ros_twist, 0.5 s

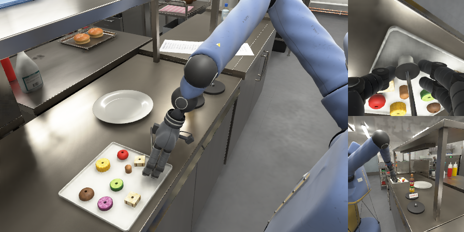R 544 182 905, 18 36 -92, -71 69 13, 35, tips 0 -26 179, 15 29 180, -15 34 178. Base. Camera 55 542 1552, 59 -55 -59, -68 -74 1

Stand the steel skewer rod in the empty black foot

twist: {linear: {x: 0.000, y: 0.000, z: 0.034}, angular: {x: 0.00, y: 0.00, z: 0.00}}
gripper: {position: 0.015}
thumb: {thumb_x: 0.000, thumb_y: 0.010, thumb_z: -0.002}
index: {index_x: 0.000, index_y: -0.012, index_z: -0.001}
middle: {middle_x: 0.000, middle_y: 0.000, middle_z: 0.000}
cmd_vel: {linear: {x: 0.000, y: 0.000}, angular: {z: 0.000}}
